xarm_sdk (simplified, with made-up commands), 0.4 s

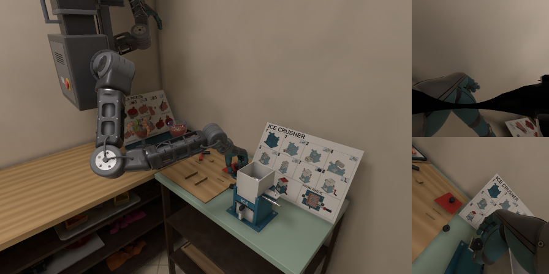R 355 -560 1017, 7 -17 -98, 100 6 6, 38, tips 15 21 124, 24 73 125, 7 73 125, -10 40 65. L 532 393 1544, 0 0 -100, -100 0 0, 96, tips 15 12 123, 21 -106 124, 4 -106 125, -13 -107 122. Base. Camera -262 -1113 1551, 57 70 -42, 77 -63 0
right.set_servo_cartesian([355.2, -560.1, 1017.3, 176.6, 9.9, 93.0])
right.set_gripper_position(334)
right.move_thumb(14.6, 20.5, 123.9)
right.move_index(23.6, 73.2, 125.4)
right.move_middle(6.6, 73.2, 125.4)
right.move_ring(-9.9, 40.4, 64.9)
left.set_servo_cartesian([531.9, 393.0, 1543.7, -180.0, 0.0, -90.0])
left.set_gripper_position(850)
left.move_thumb(15.0, 12.0, 123.1)
left.move_index(21.1, -105.6, 124.2)
left.move_middle(4.0, -106.2, 125.3)
left.move_ring(-12.6, -106.9, 121.5)
base.move(0.0, 0.0, 0.0)

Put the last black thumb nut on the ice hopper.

right.set_servo_cartesian([354.7, -559.0, 1029.5, 176.6, 9.9, 93.0])
right.set_gripper_position(332)
right.move_thumb(14.8, 20.7, 124.0)
right.move_index(23.6, 73.9, 125.4)
right.move_middle(6.6, 73.1, 125.4)
right.move_ring(-9.9, 40.3, 65.4)
base.move(-0.2, 0.0, 0.0)
